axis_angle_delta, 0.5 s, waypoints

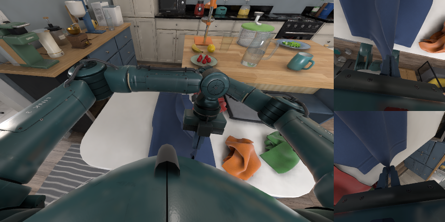R 674 -86 883, 49 42 -76, 12 84 54, 8. L 268 -99 957, -32 5 -95, -15 -99 0, 2. Base. Head 0 49. Camera 107 0 1312, 66 0 -75, 0 -100 0

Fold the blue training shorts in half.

right position: -0.1 -1.4 -1.9; rotation: 0.80 0.49 0.34 2.1; gripper: 0.8
left position: -0.5 -4.0 -5.1; rotation: -0.20 0.93 0.30 1.0; gripper: 0.2
base: 0.0 0.0 0.0
